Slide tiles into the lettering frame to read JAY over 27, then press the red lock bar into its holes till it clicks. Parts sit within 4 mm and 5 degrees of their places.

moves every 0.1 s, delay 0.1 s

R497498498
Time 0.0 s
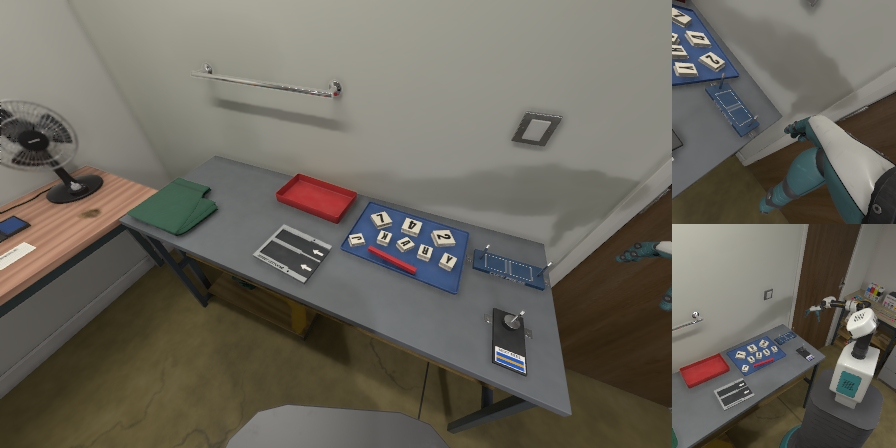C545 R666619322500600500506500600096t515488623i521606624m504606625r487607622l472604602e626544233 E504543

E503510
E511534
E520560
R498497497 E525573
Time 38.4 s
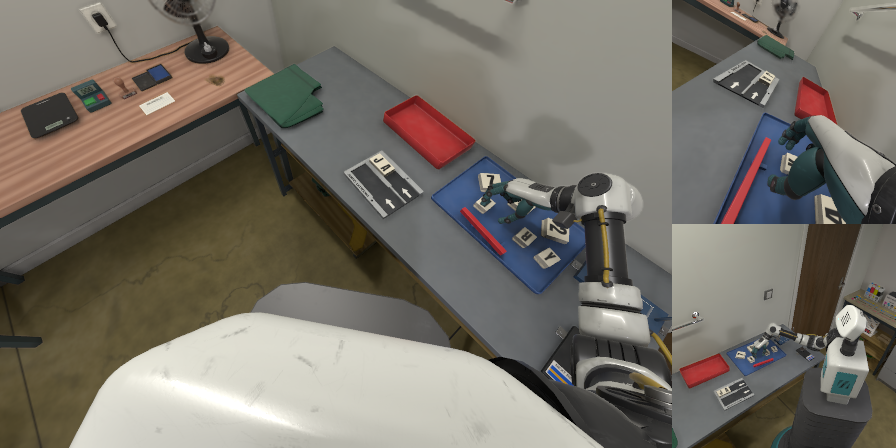C564 R613649328481598499450492586047t515516625i523578625m506578625r490540566l479539560e603604237 E510562

R547498466497502498500
R546499465497502498500
R545498466496501498500
R543498468496501498500
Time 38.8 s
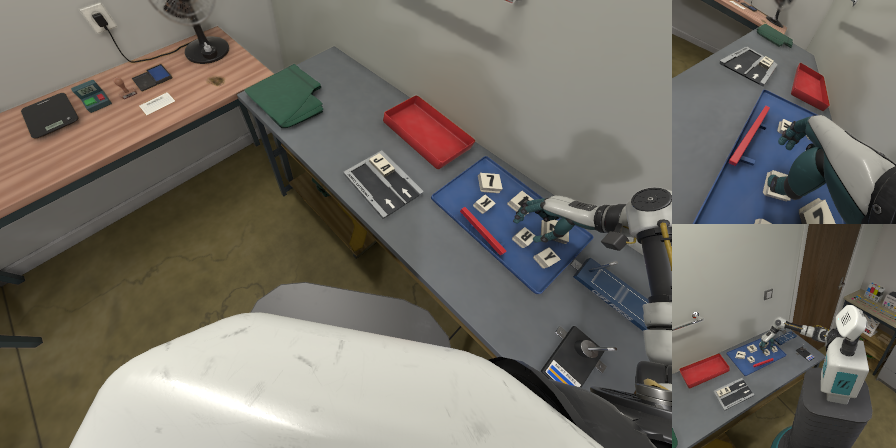C563 R632649314484598494452497588047t515516625i523578625m506578625r490540566l479539560e613593230 E510562

R537498472497501499500
R528499478498501499500
R518498486
R508498493499500499500
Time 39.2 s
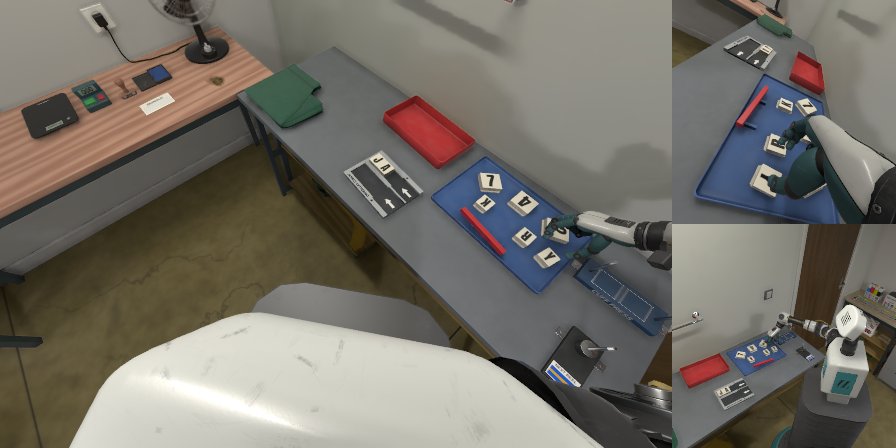C563 R643649307484598493453499588047t515516625i523578625m506578625r490540566l479539560e616587229 E510562

hold
hold
hold
hold
hold
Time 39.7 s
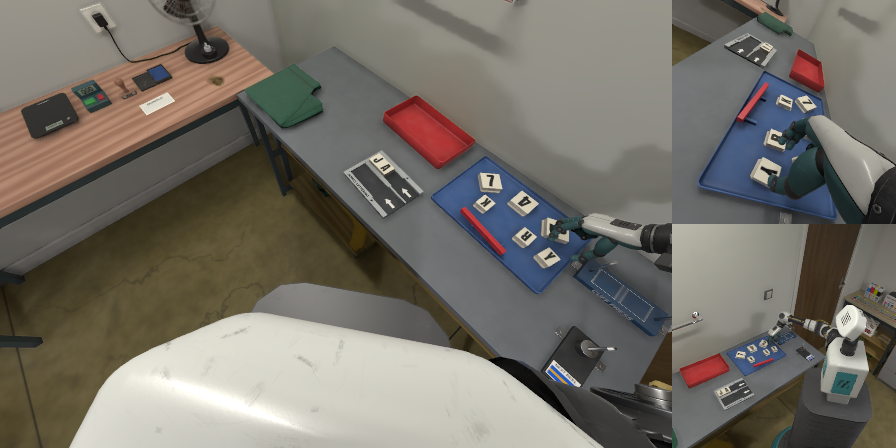C563 R643649306485599492453500588047t515516625i523578625m506578625r490540566l479539560e616587229 E510562

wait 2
R500509498500501500500
R502521496500502500500
R502530496
R502530498
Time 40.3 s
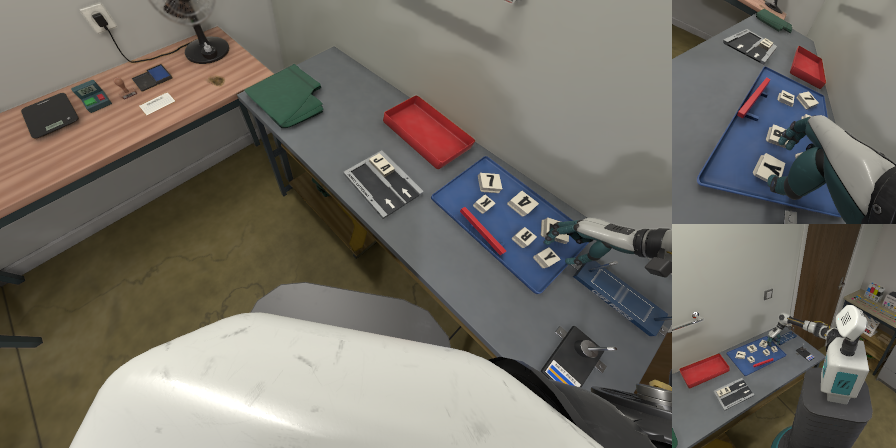C563 R644658305484598492455500589047t515516625i523578625m506578625r490540566l479539560e614591231 E510562

R500525499500501500500
R499517499
R499507499
R498501499
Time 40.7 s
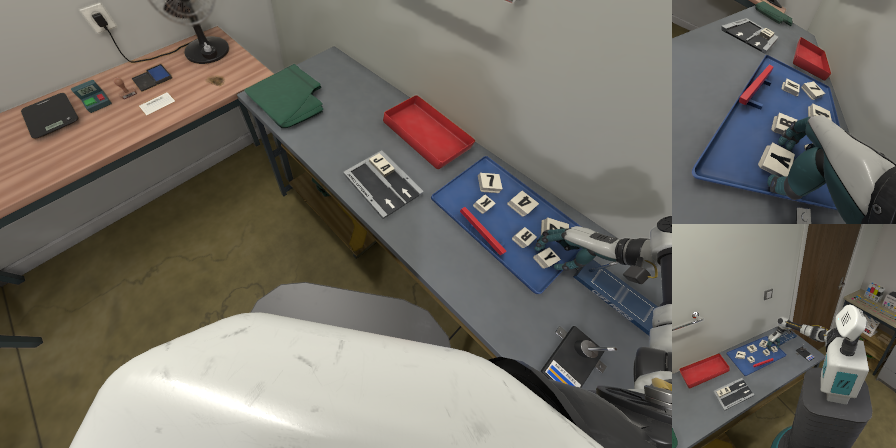C564 R645665305484598492455500589047t515516625i523578625m506578625r490540566l479539560e611595235 E510562

hold
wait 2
Rt500505500i500495500m500496500
hold
Rt500505500i500495500m500496500
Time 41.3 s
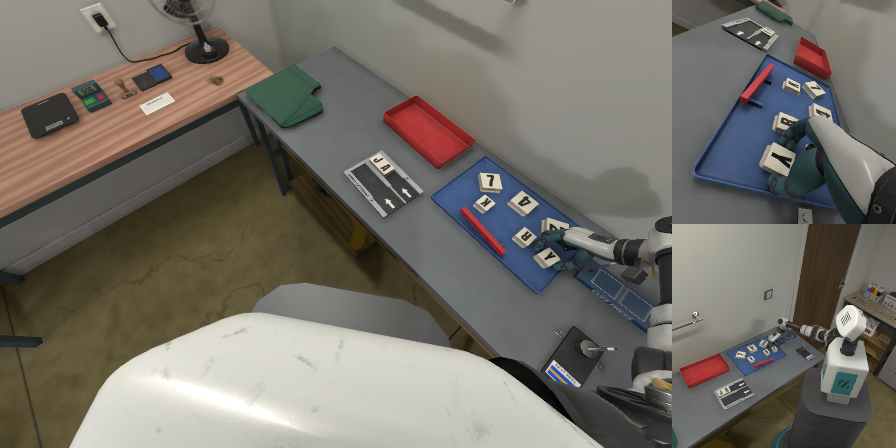C563 R644665305484598492455500589043t515518625i523576625m506576625r490540566l479539560e611595235 E510562

Rt500504500i500496500m500496500
Rt500508498i500496499l500500499
Rt501523494i499489498m500490497r500500497l500500498
Rt503536487i498483495m499484494l501500497
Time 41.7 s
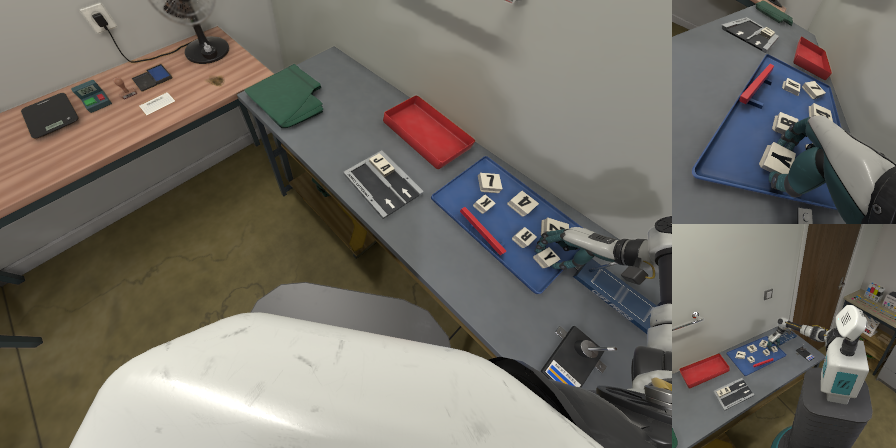C563 R644665305484598492455500589036t515522624i524572625m506573625r490540566l479539559e611595235 E510562

Rt503531490i498484496m499485495r500500497
R499491500t503529491r500500497l501501497
R498478500t503526492i499485497m500487496r500500497
R491467504t502522494i499488498m500489497r500500497l500500498
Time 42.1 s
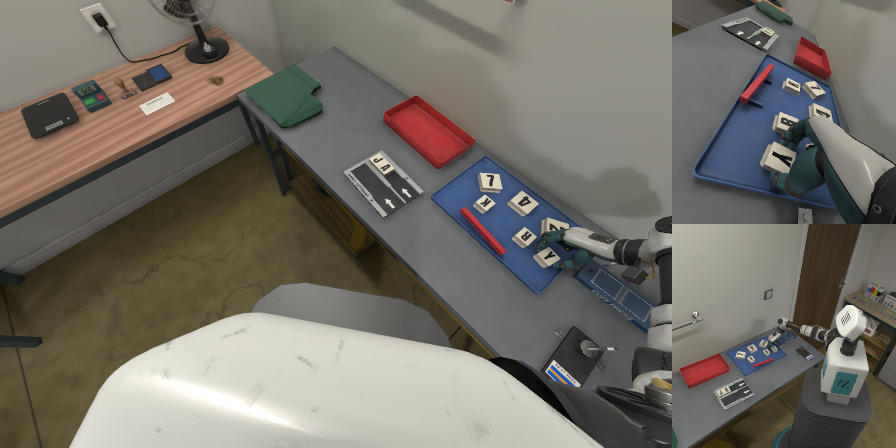C564 R644662305484598492455500589034t515523624i523572625m506572625r490540561l479540555e612593233 E510562

R477462513500499500500t502518495i499490498m500491498r500500497l500500498
R462468522500498500500t501515496i499492498m500493498l500500498
R452479529500498500500t501512498i500493499m500494499r500501498l500501498
R448490532500498500500t501510498i500494499m500495499r500501498l500501498
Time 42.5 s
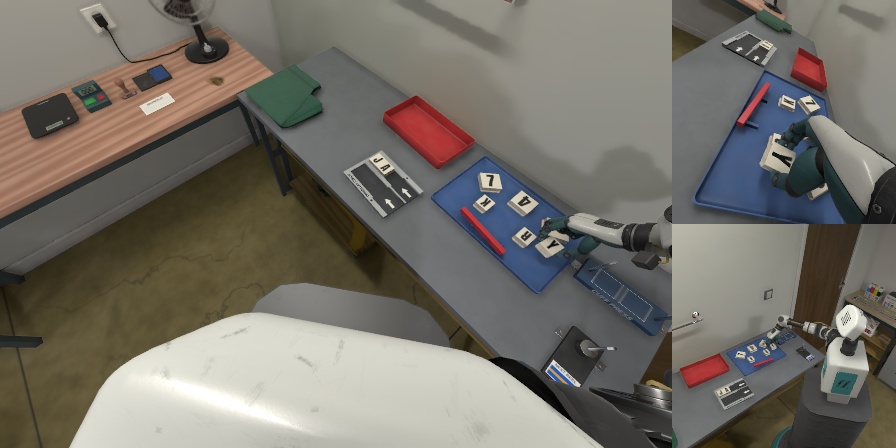C563 R634651312485598492454500589035t515522624i523572625m506573625r490540559l479540553e613592229 E510562

R447495534501498500500t501512498i500493499
R447497533501498500500i499494499r500501499l500501499
R448498533500498501500
R447498533500498501500
